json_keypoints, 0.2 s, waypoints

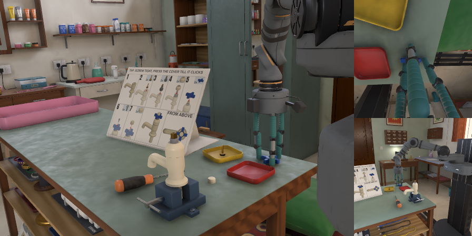R 535 -341 14, -1 0 -100, 70 -71 -1, 51. Base. Camera 24 435 365, 75 -62 -24, -65 -76 -6
{"arm": {"points": [536.3, -341.7, 134.3, 510.4, -316.2, 14.6, 560.1, -366.4, 14.0]}, "base": [0.0, 0.0, 0.000]}

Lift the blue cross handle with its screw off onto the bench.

{"arm": {"points": [536.6, -341.3, 134.7, 508.8, -313.8, 15.0, 562.6, -368.0, 14.4]}}
